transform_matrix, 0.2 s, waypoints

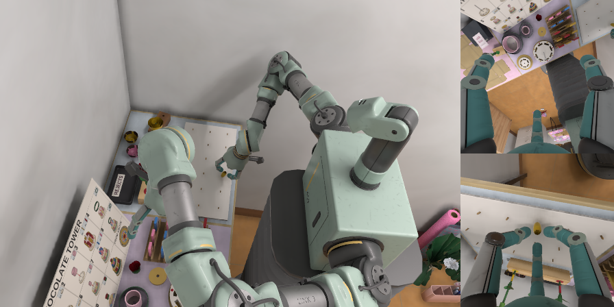R 293 -374 71, 22 -17 -96, 44 90 -5, 26, tips 0 -21 147, 18 10 147, -18 11 147. L 446 99 519, 0 0 -100, 0 -100 0, 142, tips 0 82 147, 71 -41 147, -71 -41 147. Base. Camera 380 515 1291, -6 -62 -78, -99 -4 11
right matrix: -0.871 0.440 0.218 0.293 0.411 0.897 -0.165 -0.374 -0.268 -0.055 -0.962 0.071; gripper: 0.026; thumb: 0.000 -0.021 0.147; index: 0.018 0.010 0.147; middle: -0.018 0.011 0.147
left matrix: 1.000 0.003 -0.003 0.446 0.003 -1.000 0.001 0.099 -0.003 -0.001 -1.000 0.519; gripper: 0.142; thumb: 0.000 0.082 0.147; index: 0.071 -0.041 0.147; middle: -0.071 -0.041 0.147
base: 0.000 0.000 0.000

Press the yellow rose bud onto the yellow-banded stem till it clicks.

right matrix: -0.871 0.440 0.220 0.296 0.411 0.896 -0.166 -0.376 -0.270 -0.054 -0.961 0.055; gripper: 0.025; thumb: 0.000 -0.020 0.147; middle: -0.018 0.010 0.147
